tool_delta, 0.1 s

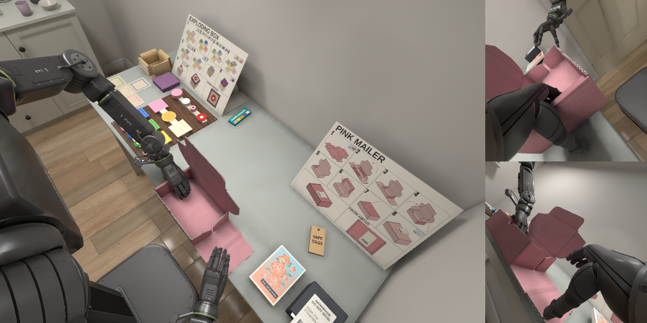R -40 796 169, 15 69 71, 14 -72 67, 81, tips 13 -10 103, 18 89 104, 4 90 105, -10 90 102, -23 87 86. L -206 844 446, 1 100 -3, -67 3 74, 74, tips 13 4 104, 18 -83 105, 3 -83 105, -10 -83 102, -23 -82 89. Base. Camera 858, 4 82 57, 100 -5 0

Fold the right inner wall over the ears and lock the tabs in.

R492463509479504497500i500500500m500500500l500501500 L501502509496501500502t500500500i500500500m500498502r500500500l500498500 B500500500
